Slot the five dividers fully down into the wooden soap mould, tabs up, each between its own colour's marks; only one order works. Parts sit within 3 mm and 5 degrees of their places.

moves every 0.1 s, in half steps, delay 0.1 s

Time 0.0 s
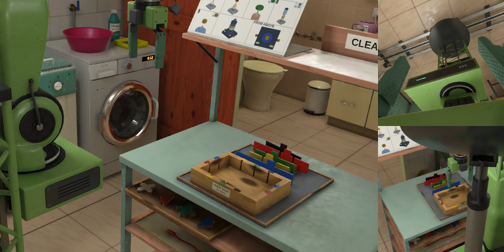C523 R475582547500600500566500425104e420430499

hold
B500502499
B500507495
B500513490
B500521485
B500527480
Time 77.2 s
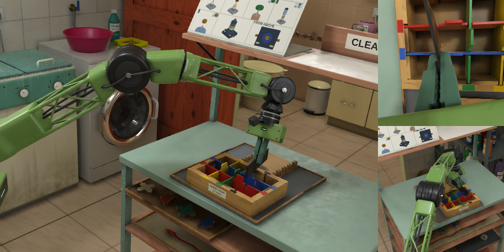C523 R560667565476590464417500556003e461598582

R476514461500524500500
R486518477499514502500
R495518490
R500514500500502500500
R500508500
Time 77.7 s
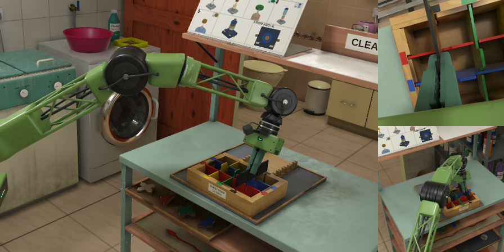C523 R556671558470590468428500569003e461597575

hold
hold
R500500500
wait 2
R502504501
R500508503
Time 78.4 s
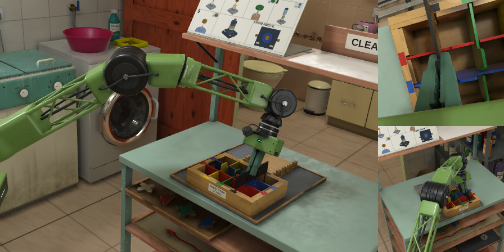C523 R556672557470590468428500569003e461597575

R499512502
R499510502
R500512500
R500512500
R500510500
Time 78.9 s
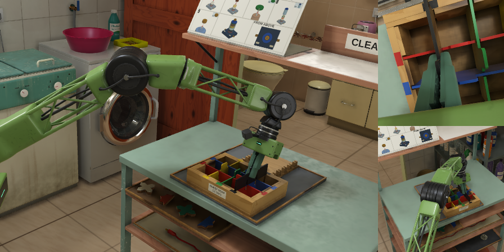C523 R556675558470590468428500569003e461597575

R500510500
R500510500
R500510500
R500510500
R500512500
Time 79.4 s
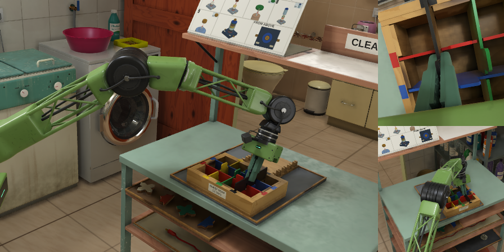C523 R556678558470590468428500569003e462598575

R500512500
R500510500
R500510500
R500510500
R500512500
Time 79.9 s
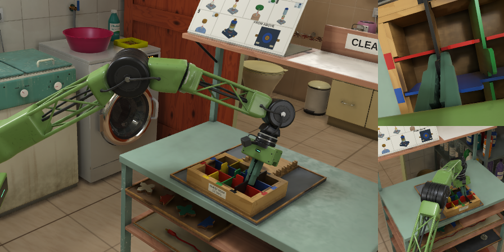C523 R556681558470590468428500569003e462599575

R500512500
R500512500
R500510500
hold
hold
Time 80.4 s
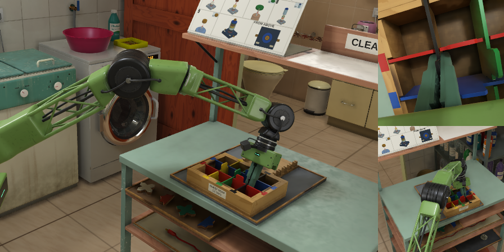C523 R556684558470590468428500569003e463599575

R500500500
hold
hold
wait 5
R500500500500500500510
R500500500500500500509
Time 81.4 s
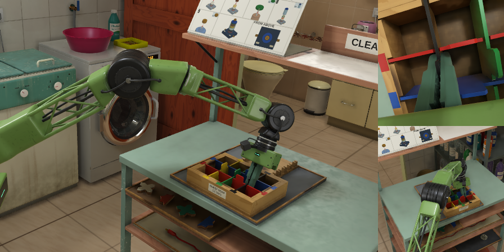C523 R556684558470590468428500569008e463599575

hold
hold
R500498500
R500490500
R500478500
R500462500
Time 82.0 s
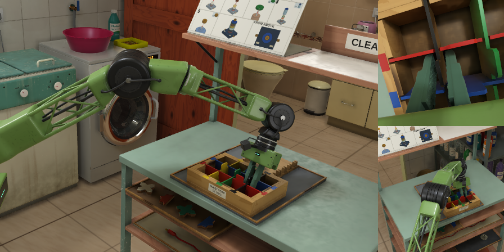C523 R556683558470590468428500569015e462599575

R502448501
R502434504503500497500
R504428511506498490540
R510428528515498471540
R519436545524496454540
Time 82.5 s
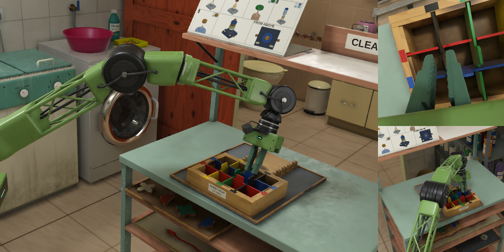C523 R557666560476593472427502569024e455589575

R519446554527496447540
R522460557529496446540
R520472550526496449540
R515482537521496460530
R510494525514498475500
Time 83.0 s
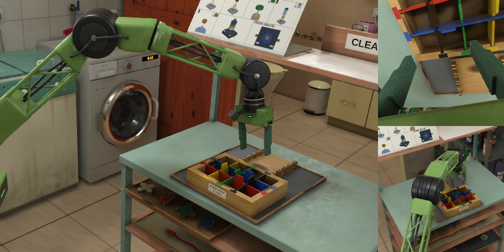C523 R562654573522597494430519569095e434567574

hold
hold
R500502500501500498500
hold
hold
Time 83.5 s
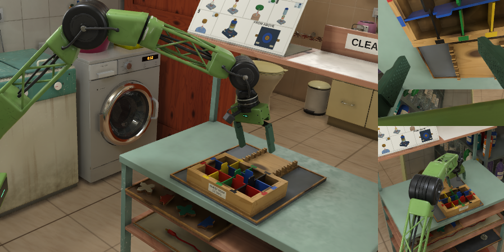C523 R563654575529596499431522569104e432565574

hold
hold
hold
hold
hold
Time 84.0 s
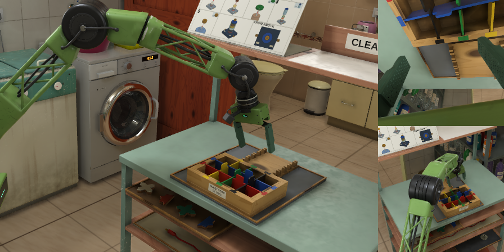C523 R563654575529596499431522569104e432565574

hold
hold
hold
hold
hold
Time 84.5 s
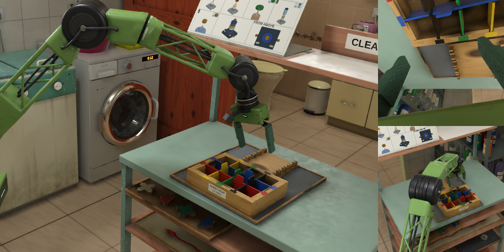C523 R563654575529596499431522569104e432565574

done
